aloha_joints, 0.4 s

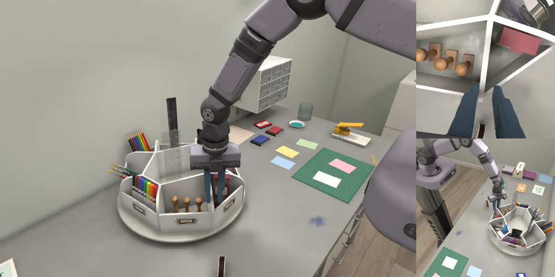R joints -13 59 92 0 28 54, 502 104 140, 2 1 -100, -66 -75 -1, 22. Torso joints 972. Camera 110 521 666, 61 -62 -50, -72 -70 -1
[-0.230, 1.027, 1.610, 0.005, 0.488, 0.942, 0.17, 0.972]

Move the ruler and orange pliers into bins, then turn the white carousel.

[-0.201, 1.016, 1.637, -0.007, 0.477, 0.841, 0.17, 0.972]
